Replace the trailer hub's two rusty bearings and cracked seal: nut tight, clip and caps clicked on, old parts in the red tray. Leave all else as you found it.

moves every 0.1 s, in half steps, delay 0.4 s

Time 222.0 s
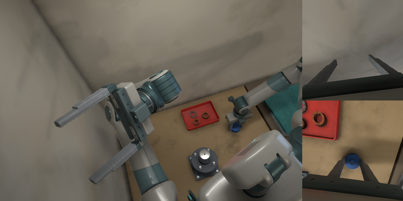C558 R569845405500600500596500526057e636726415 L447609289439470427525580446128e441694360

R470430470
R454418451
R442412437e453476522
R434412428e440478527
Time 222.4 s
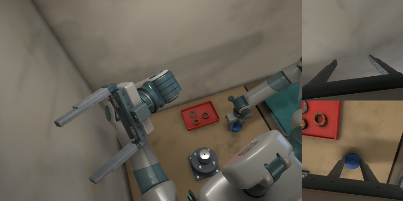C558 R569842405500600500597500526057e636724415 L447609289439470427525580446128e441694360

R429414424e426482529
R427416420e413484530
R426420419e400482530
R425422416
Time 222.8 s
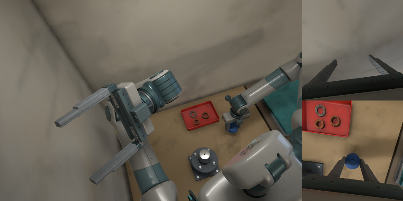C558 R560828396500600500597500526057e631720418 L447609289439470427525580446128e441694360

R424424418
R424426415
R421428416
R419432414
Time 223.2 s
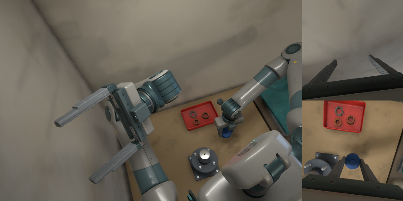C558 R547813382500600500597500526057e615717423 L447609289439470427525580446128e441694360

R419438412e351478496
R424450415e355480486
R430468423
R446490439
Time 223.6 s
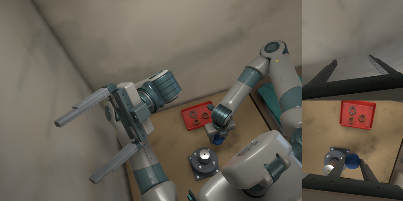C558 R533801368500600500597500526057e591715426 L447609289439470427525580446128e441694360

R466508459
R484516478
R494512491
hold
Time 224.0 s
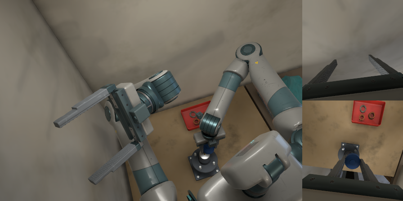C558 R521795355500600500597500526057e568713423 L447609289439470427525580446128e441694360

hold
hold
hold
hold
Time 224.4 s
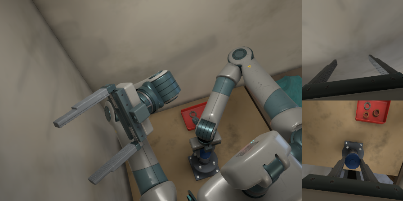C558 R518797352500600500597500526057e564715422 L447609289439470427525580446128e441694360

hold
R503500500
hold
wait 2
R502510497
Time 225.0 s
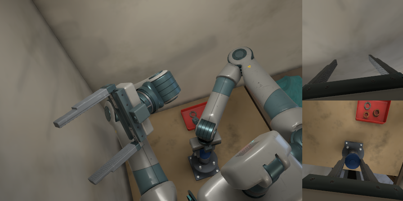C558 R518797352500600500597500526057e564715422 L447609289439470427525580446128e441694360

R504520498
R504526498
R503526500
R501528498
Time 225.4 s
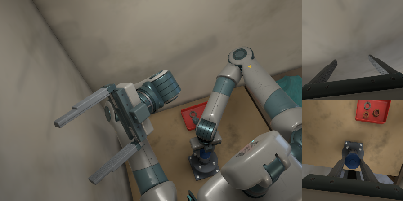C558 R519797353500600500597500526057e564716422 L447609289439470427525580446128e441694360

R501532498
R501542498501500498500
R501538498
R501528498
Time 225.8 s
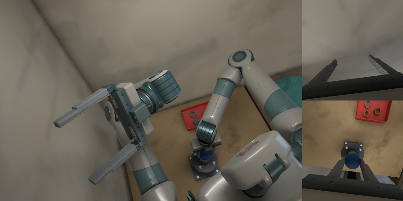C558 R519801353499600500597501526057e565719422 L447609289439470427525580446128e441694360

hold
hold
hold
hold
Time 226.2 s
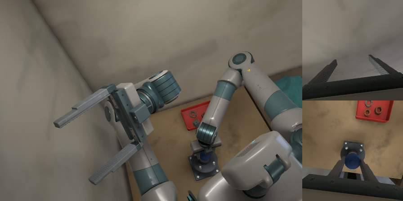C558 R519805353499600501597500526058e565722421 L447609289439470427525580446128e441694360

R502504497
R502498497
R502496497
hold
hold
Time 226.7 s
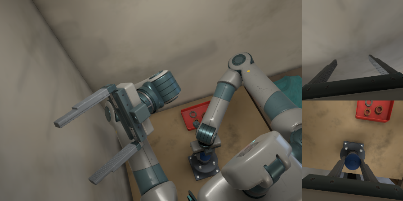C558 R519806353500600500597500526057e565723421 L447609289439470427525580446128e441695360

hold
hold
R501496498500500500540
R501496498500500500540
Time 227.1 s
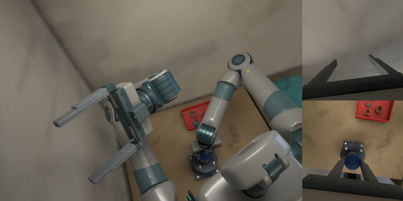C558 R519806353500600500597500526057e565723421 L447609289439470427525580446128e441694360

R501496498500500500529
hold
R501496498
R501480498
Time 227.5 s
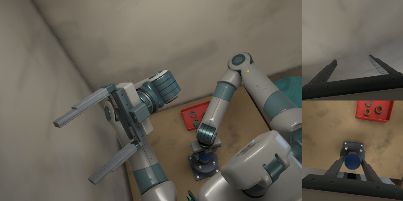C558 R519806353500600500597500526097e565723421 L447609289439470427525580446128e441694360

R501460498e498460506
R502438501e500444507
R507426508
R524430531
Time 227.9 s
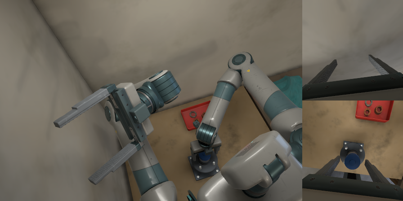C558 R519805353500600500597500526100e565722421 L447609289439470427525580446128e441694360

R542438557
R560454580
R566468589
R562482584
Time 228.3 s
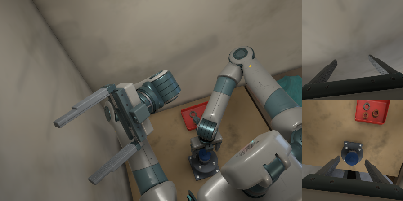C558 R520794355500600500597500526100e567712423 L447609289439470427525580446128e441694360

R553488570e614474501
R539494552
R525496536
hold
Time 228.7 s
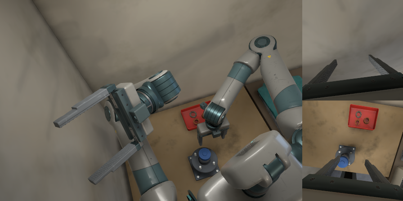C558 R531788369499600500597501526100e590705426 L447609289439470427525580446128e441694360

R505498506
hold
hold
hold
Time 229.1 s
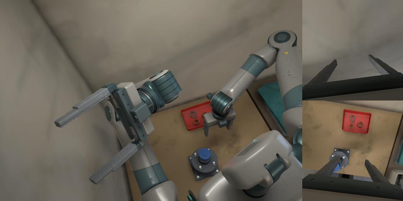C558 R536787377499600500597501526100e603702426 L447609289439470427525580446128e441694360

hold
hold
hold
R498498496
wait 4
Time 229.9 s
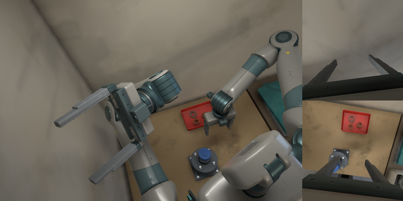C558 R536787377500600500597500526100e603702426 L447609289439470427525580446128e441694360

hold
hold
hold
hold
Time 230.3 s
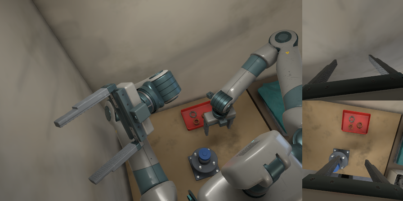C558 R536787377500600500597500526100e603702426 L447609289439470427525580446128e441694360

hold
hold
hold
hold
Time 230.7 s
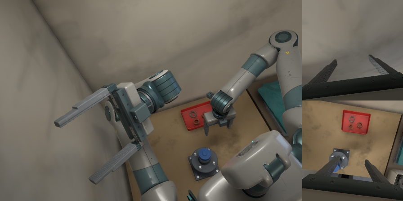C558 R536787377500600500597500526100e603702426 L447609289439470427525580446128e441694360

done
